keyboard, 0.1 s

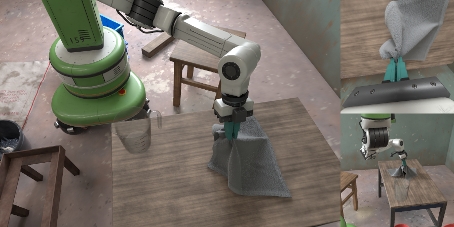R 184 574 323, 10 94 -32, 97 -2 24, 7. Camera 723, 0 82 57, 100 0 0

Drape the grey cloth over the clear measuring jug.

> a14 r18 w2 i2 e1 x1
